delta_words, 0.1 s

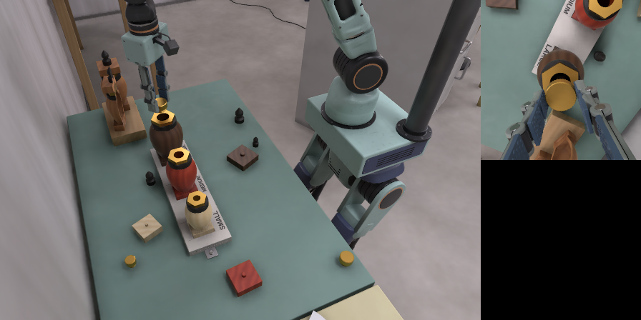R -207 553 778, 1 100 0, -40 0 -92, 38. Base. Camera 1673, 0 70 71, 100 0 0

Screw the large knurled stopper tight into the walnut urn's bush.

R right 3 down 11 near 1 close 11
